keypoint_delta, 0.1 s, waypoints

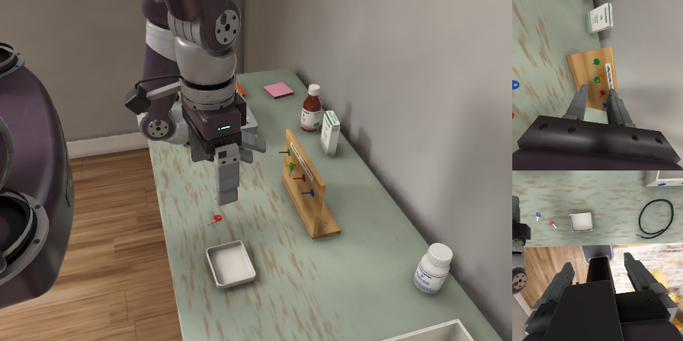R -52 401 477, 0 100 0, 43 0 -90, 94. L 8 553 734, 82 51 25, 56 -80 -22, 36. Camera 720, 2 64 77, 100 -2 0

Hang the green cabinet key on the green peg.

R500500500500499500500500500 L507529499508486481516478510
